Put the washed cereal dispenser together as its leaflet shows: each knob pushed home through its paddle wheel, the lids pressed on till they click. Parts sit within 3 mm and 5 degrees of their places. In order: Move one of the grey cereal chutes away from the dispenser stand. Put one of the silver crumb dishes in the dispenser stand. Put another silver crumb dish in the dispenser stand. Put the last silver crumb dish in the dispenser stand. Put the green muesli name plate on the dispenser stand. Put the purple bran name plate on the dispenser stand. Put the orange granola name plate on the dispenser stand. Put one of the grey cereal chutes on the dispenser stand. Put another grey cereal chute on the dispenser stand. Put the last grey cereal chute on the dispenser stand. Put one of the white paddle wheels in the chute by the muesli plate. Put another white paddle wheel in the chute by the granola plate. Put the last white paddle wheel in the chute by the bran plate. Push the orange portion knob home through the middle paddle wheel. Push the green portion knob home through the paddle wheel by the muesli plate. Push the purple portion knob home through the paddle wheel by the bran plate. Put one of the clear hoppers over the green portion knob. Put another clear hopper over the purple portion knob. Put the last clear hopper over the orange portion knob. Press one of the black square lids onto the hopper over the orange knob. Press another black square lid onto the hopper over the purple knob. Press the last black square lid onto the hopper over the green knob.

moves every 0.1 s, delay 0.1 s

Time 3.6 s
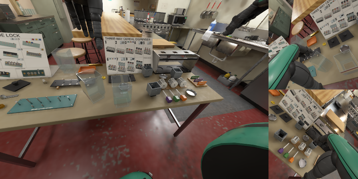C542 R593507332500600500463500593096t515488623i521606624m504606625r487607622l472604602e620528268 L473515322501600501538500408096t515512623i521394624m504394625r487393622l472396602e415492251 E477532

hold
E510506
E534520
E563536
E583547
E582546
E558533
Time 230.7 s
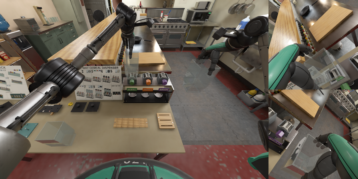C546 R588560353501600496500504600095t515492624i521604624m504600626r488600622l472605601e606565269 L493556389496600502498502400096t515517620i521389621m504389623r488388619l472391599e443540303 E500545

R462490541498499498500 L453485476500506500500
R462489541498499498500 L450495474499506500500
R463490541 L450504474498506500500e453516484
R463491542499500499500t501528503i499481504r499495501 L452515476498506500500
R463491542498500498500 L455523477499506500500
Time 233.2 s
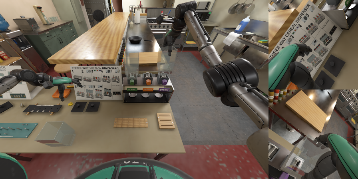C546 R552558394506599486500514599095t515492624i522604624m504600626r487600622l472605601e569540301 L402601344500600500457499410096t515517620i521389621m504389623r488388619l472391599e374550240 E500545

hold
R500497498
hold
hold
R500499500
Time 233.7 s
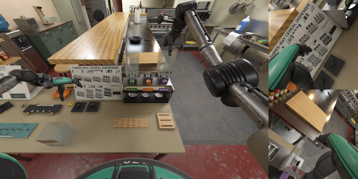C546 R552558394506599487500513599095t515492624i522604624m504600626r487600622l472605601e569540301 L401602343500600499457499410096t515517620i521389621m504389623r488388619l472391599e374550240 E500545

hold
R499500500
R499503500
R499506500501500500500
R499506500
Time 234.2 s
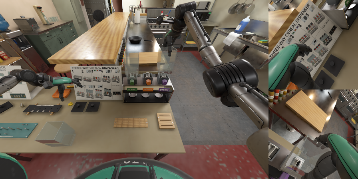C546 R552559394506599487500513599095t515492624i522604624m504600626r487600622l472605601e569540301 L401602343500600499457499410096t515517620i521389621m504389623r488388619l472391599e374550240 E500545

R500507500501499499500
R500507500
R501506499500500500500
R502503498
R504502496501500501500t501528503i499481504m500489501
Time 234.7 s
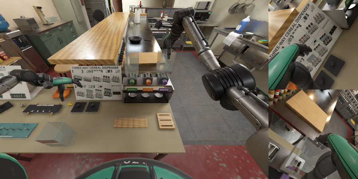C546 R552563394507599488499512599095t515492624i522604624m504600626r487600622l472605601e570543300 L401602343500600499457499410096t515517620i521389621m504389623r488388619l472391599e374550240 E500545

R505501493503500501500
R506501490505500503500
R506501488507501504500
R505502488507501504500
R504503491505500503500
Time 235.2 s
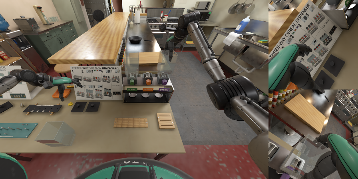C546 R555564390502600496500504600095t516491624i521604624m504599627r487599622l472605601e576552297 L401602343500600499457499410096t515517620i521389621m504389623r488388619l472391599e374550240 E500545

R502503495503500502500
hold
hold
hold
hold
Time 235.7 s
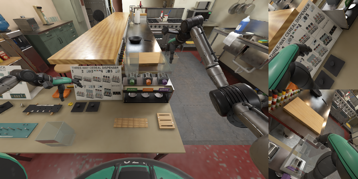C546 R555566389500600500500500600095t515491624i521604624m504599627r487599622l472605601e580557294 L401602343500600499457499410096t515517620i521389621m504389623r488388619l472391599e374550240 E500545

hold
R500500500
hold
Rt499529503r501495501
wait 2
R500501499t500514503i500491503m500495501r500498500
Rt501500500i500499500m500499500r499500500
Rt500499500i500499500m500501500r500501500l500501499
Ri500500501m500502500r500502500l500502499
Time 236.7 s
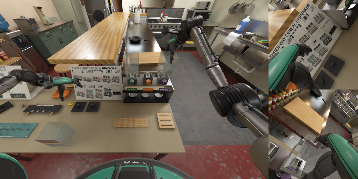C546 R555566389500600500500500600096t515488623i521606624m504600627r487600622l472605601e580557294 L401601343500600499457499410096t515517620i521389621m504389623r488388619l472391599e374550240 E500545

R500500500t500500501m500502500r500502500l500503498
Rt501500500i500501500m500503499r500503500l500503498
Rt501495498i500505498m500509496r500509498l500508494
Rt501496498i500504498m500509496r500509497l500506496
Rt501497498i500503498l500503498
Rt500499497i500500499
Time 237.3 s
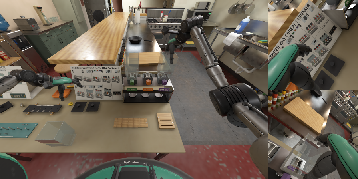C546 R555566389500600500500500600096t515481620i521612621m504609624r487609621l472614595e580557294 L401601343500600500457499410096t515517620i521389621m504389623r488388619l472391599e374550240 E500545

Rt500499498i500499500r500501499l500498502
Rt499501499l500497503
Rt501501501i500499501l500496503
Rt500502502
Rl500498501
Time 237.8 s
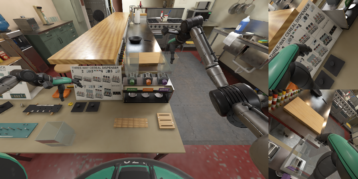C546 R555566389500600500500500600096t515481619i521612621m504611623r487612619l472611598e580557294 L401601343500600499457499410096t515517620i521389621m504389623r488388619l472391599e374550240 E500545

hold
Rt500501500
R500491500
R500476500
R495465495t500498499i500502499m500502499r500502499l500502499
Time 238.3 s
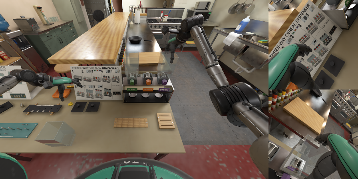C546 R555564389500600500500500600096t515483620i521611622m504611623r487612619l472609599e580556294 L401601343500600499457499410096t515517620i521389621m504389623r488388619l472391599e374550240 E500545

R485465487
R474471478
R466478472
R461487467499499501500
R459496465
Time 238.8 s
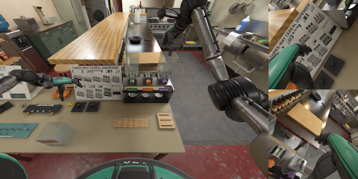C546 R544549380500600501500499600096t515481619i521613621m504613622r487614618l472611598e577552296 L401602343500600499457499410096t515517620i521389621m504389623r488388619l472391599e374550240 E500545

R460504465
R460511466
R461517467
R462522468e491518494
R463525469
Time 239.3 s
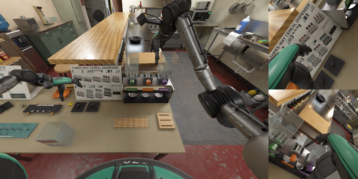C546 R524553362499600500499500600096t515481619i521613621m504613622r487614618l472611598e572560295 L401602343500600499457499410096t515517620i521389621m504389623r488388619l472391599e374550240 E500545

R464526469
R464526468
R464525469499499500500
R464525469e493508496
R464525469e495504498
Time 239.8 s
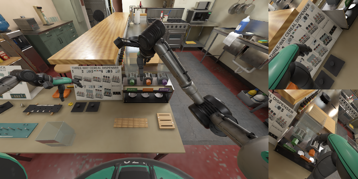C546 R506566347499600500499500600096t515481619i521613621m504613622r487614618l472611598e566570291 L401602343500600499457499410096t515517620i521389621m504389623r488388619l472391599e374550240 E500545

R464525469e497499501
R464525469e497494505
R465524469e497487508
R465525469e494485510
R464525469e489483511
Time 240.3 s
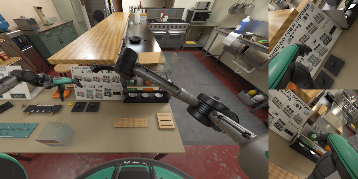C546 R487579331500600500499500600096t515481619i521613621m504613622r487614618l472611598e565568292 L401602343500600499457499410096t515517620i521389621m504389623r488388619l472391599e374550240 E500545

R464525469e484482511
R472519476499500501500e485485509
R486509488e492492504
R497503497
hold
